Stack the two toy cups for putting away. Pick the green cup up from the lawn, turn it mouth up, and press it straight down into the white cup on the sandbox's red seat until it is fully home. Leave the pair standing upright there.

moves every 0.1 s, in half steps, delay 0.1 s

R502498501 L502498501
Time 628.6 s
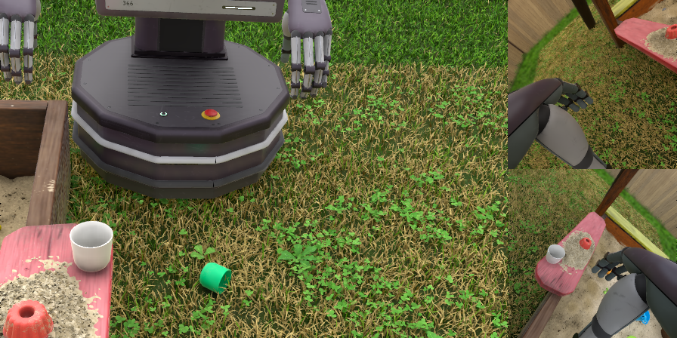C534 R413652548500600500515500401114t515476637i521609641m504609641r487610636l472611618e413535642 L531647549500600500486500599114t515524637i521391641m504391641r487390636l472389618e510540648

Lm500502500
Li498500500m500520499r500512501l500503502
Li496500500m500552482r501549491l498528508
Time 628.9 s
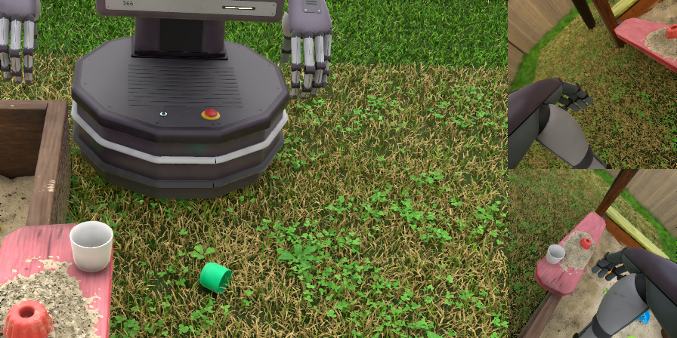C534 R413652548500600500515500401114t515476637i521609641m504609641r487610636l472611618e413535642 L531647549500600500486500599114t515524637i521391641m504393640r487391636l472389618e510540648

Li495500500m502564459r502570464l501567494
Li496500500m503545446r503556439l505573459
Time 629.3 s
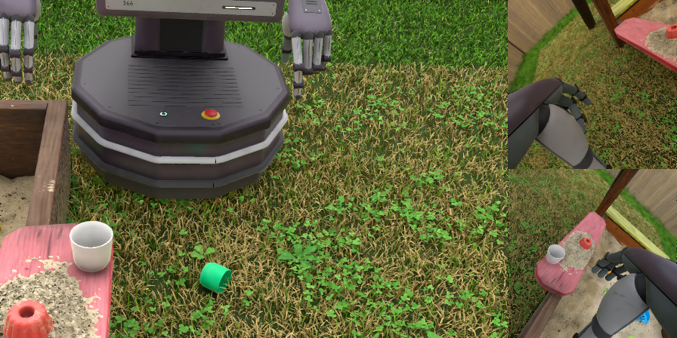C534 R413652548500600500515500401114t515476637i521609641m504609641r487610636l472611618e413535642 L531647549500600500486500599083t515525637i515391641m506463589r490467585l475469593e510540648

Lm500501495r501500491l502498483
Lt500499500i500501500l501499494
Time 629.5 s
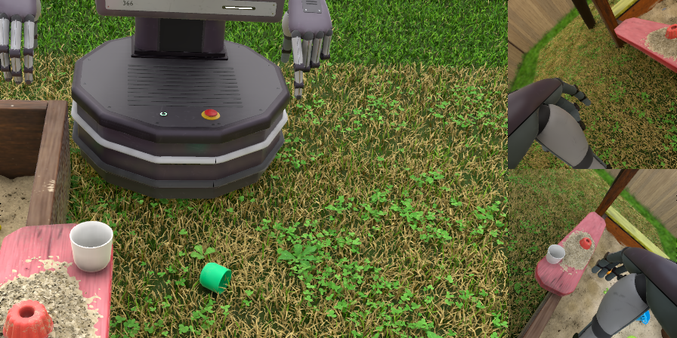C534 R413652548500600500515500401114t515476637i521609641m504609641r487610636l472611618e413535642 L531647549500600500486500599082t515525637i515391641m506465581r491468573l477469567e510540648

R497498501 L494508506501502503500t500489502i500512500
R493498500 L484524513501506506500t500488502i500512500
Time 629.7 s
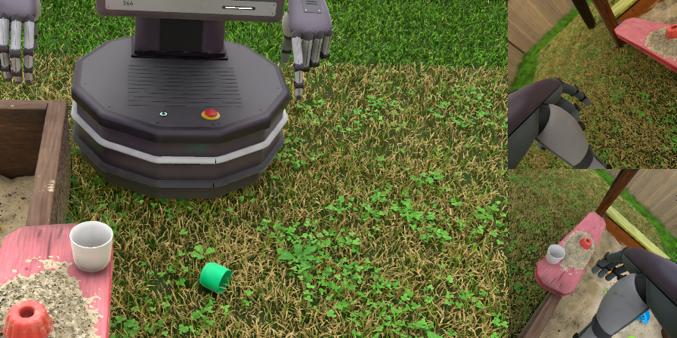C534 R413652548500600500515500401114t515476637i521609641m504609641r487610636l472611618e413535642 L531647549500600500486500599080t515524637i515392641m506465580r491468571l478468563e510540648

R487498501 L474550521502510511500t500492502i500505500
R481498500 L468576527502514516500t500498501i500503500
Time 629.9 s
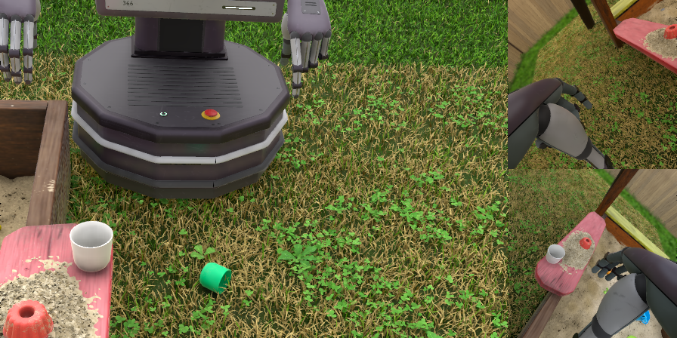C534 R412652548500600500515500401114t515476637i521609641m504609641r487610636l472611618e412535642 L530649550499600501487499599066t515515639i515402641m506465580r491468571l478468563e512540648

R477498499 L467600529503520521500
R473496497 L467620529504524527500
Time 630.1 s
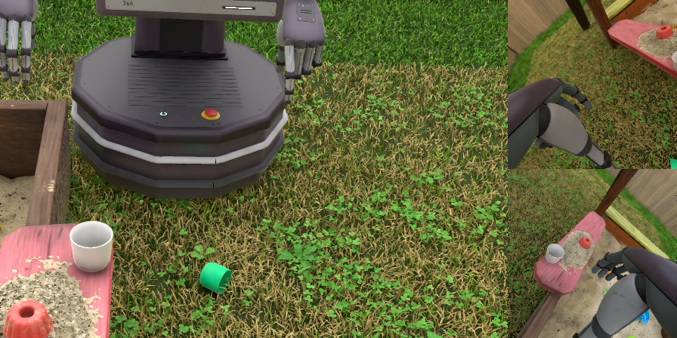C534 R411652548500600500515500401114t515476637i521609641m504609641r487610636l472611618e412535642 L528653551496600501490498599065t515513641i515402641m506465580r491468571l478468563e514541647

R473496497 L471628526505526529500t500499499
R473496497 L474630521505526532500t500496501i500506500m500500499r500499499l500500499
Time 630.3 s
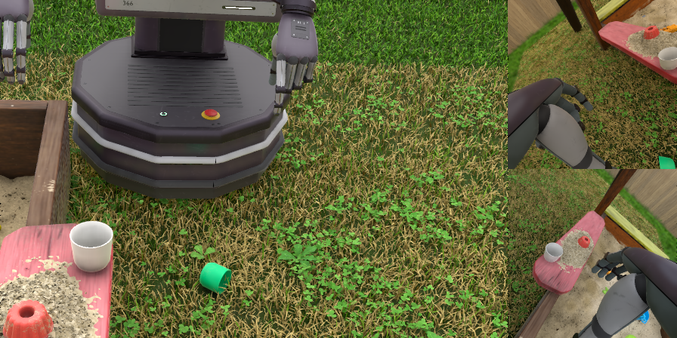C534 R408652548500600500515500401114t515476637i521609641m504609641r487610636l472611618e409536642 L524665554488599504498496600064t515514640i515404641m506465580r491468571l478468563e527546641

R473498497 L479628517504526534500t500499500i500502500m500499500
R473498497 L481630514504528534500i500498500m500500501
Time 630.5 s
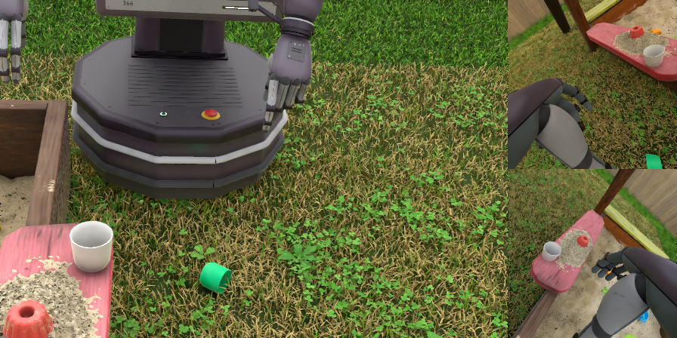C534 R407652548500600500514500401114t515476637i521609641m504609641r487610636l472611618e408536642 L522673556483598506504494600062t515512640i515406641m506465580r491468570l478468563e533549638

R471498497 L486634510503528535500m500500501l500500501
R471498497 L487638508503530535500r500501501
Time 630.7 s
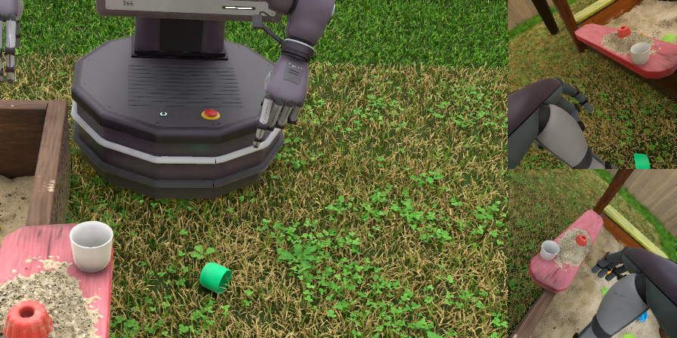C534 R404652547500600500515500401114t515476637i521609641m504609641r487610636l472611618e405537643 L520686557473596511514493599062t515512640i515405641m506465580r491467570l478468562e553563632

R471498497 L491640506503528535500
R473498497 L495642504503528535500
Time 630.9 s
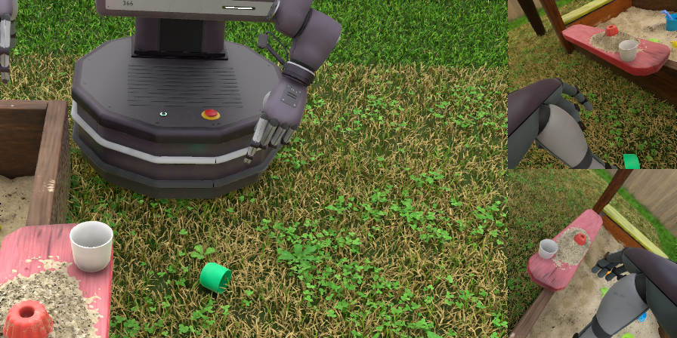C534 R402652547500600500515500401114t515476637i521609641m504609641r487610636l472611618e403537643 L518697558466593515523493597063t515512640i515404641m506465580r491468570l478468563e565577630

R475496498 L499646502503528535500
R481498500 L502648501504528534500
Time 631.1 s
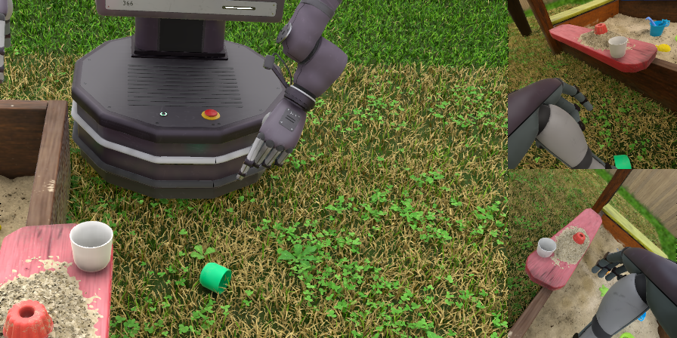C534 R400652547500600500515500401114t515476637i521609641m504609641r487610636l472611618e401538643 L517708559459589519531494595063t515512640i515404641m506465580r491468571l478468563e575595630

R487498501 L502646501505526532500
R493498500 L502636501505522529500
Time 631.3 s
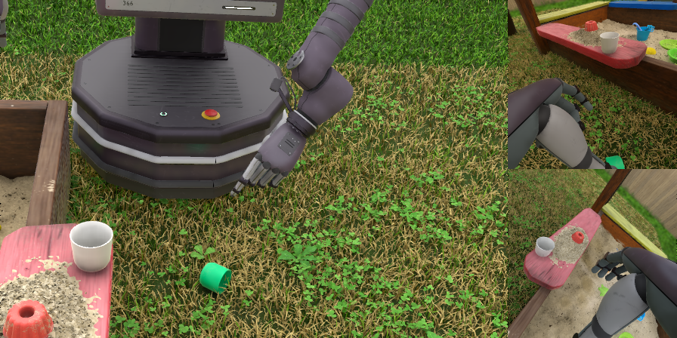C534 R398652546500600500515500401114t515476637i521609641m504609641r487610636l472611618e400538643 L516719559453585524539496592063t515512640i515404641m506465580r491468571l478468563e579614631

L503620502504518524500
L502596504502514518500
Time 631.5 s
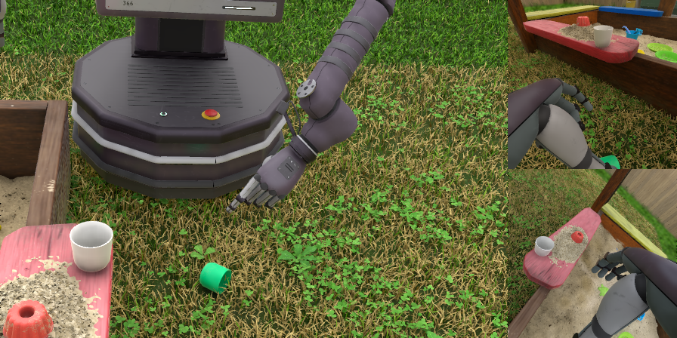C534 R398652546500600500515500401114t515476637i521609641m504609641r487610636l472611618e400538643 L516729559448581528545498589063t515512640i515404641m506465580r491468571l478468563e578629633

L502570504501510513500
hold
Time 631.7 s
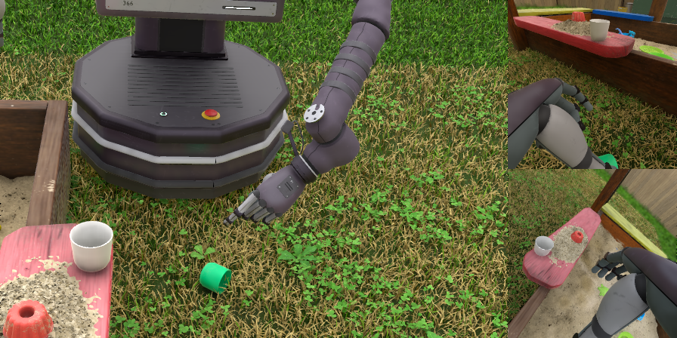C534 R398652546500600500515500401114t515476637i521609641m504609641r487610636l472611618e400538643 L516737559445578531548499588063t515512640i515404641m506465580r491468571l478468563e575638633

L501518503
R502498501
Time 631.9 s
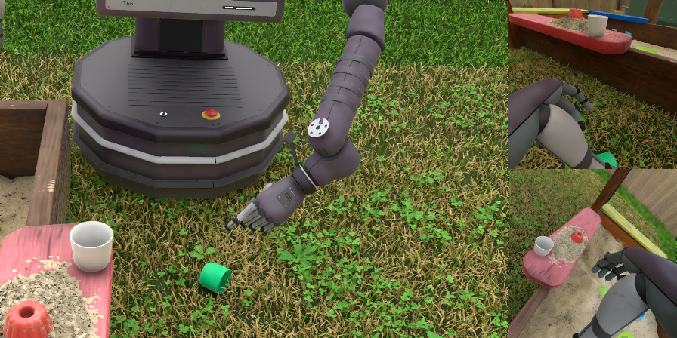C534 R398652546500600500515500401114t515476637i521609641m504609641r487610636l472611618e400538643 L516740559444577532550500587063t515512640i515404641m506465580r491468571l478468563e573641633

hold
hold
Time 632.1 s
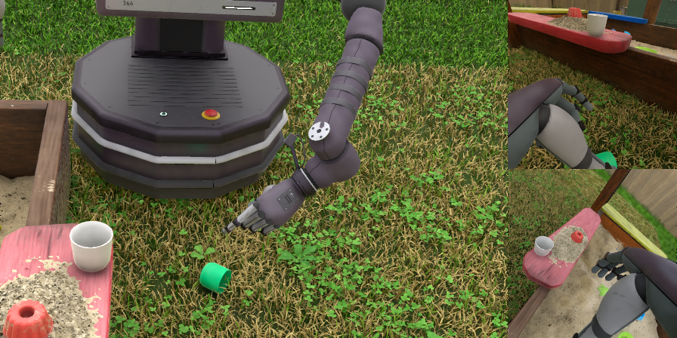C534 R398652546500600500515500401114t515476637i521609641m504609641r487610636l472611618e400538643 L516740559444577532550500587063t515512640i515404641m506465580r491468571l478468563e573642633

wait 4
R501496503 L500496500
hold
hold
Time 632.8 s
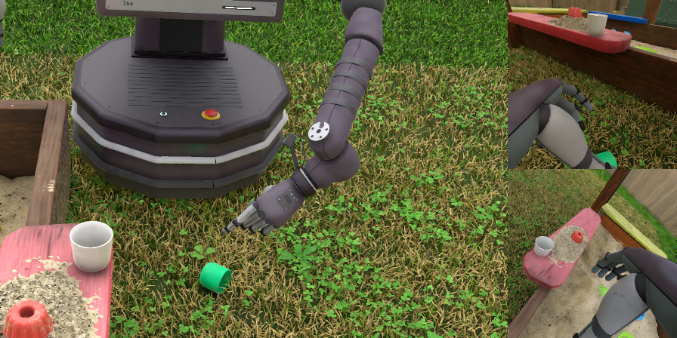C534 R398652546500600500515500401114t515476637i521609641m504609641r487610636l472611618e400538643 L516740559444577532550500587063t515512640i515404641m506465580r491468571l478468563e573641633

R499498502
hold
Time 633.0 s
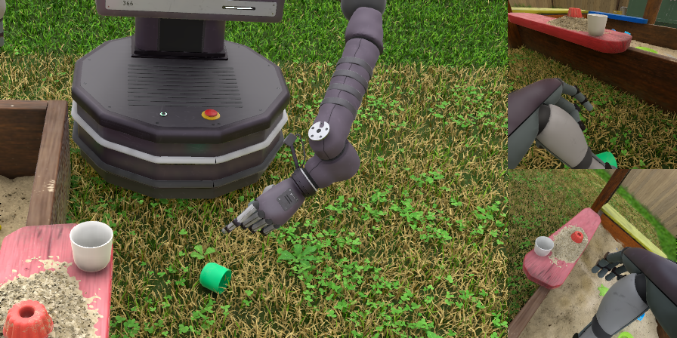C534 R398651546500600500515500401114t515476637i521609641m504609641r487610636l472611618e400538643 L516740559444577532550500587063t515512640i515404641m506465580r491468571l478468563e573641633

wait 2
R502504501 L499504502
R502516501e501520498 L499516502e499522502
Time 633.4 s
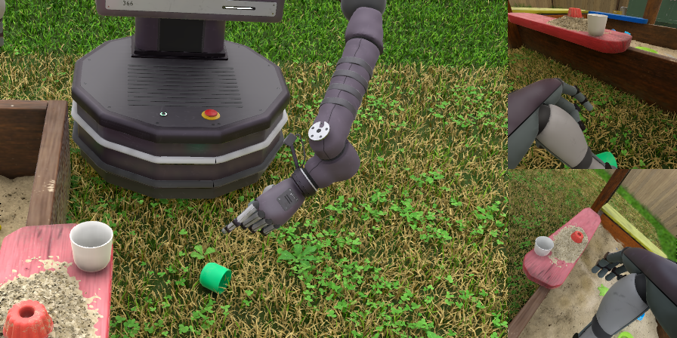C534 R398652546500600500515500401114t515476637i521609641m504609641r487610636l472611618e400538643 L516740559444577532550500587063t515512640i515404641m506465580r491468571l478468563e573641633

R502534501e501536498 L499534502e499540502
R499552502e499552497 L500552500e497556501
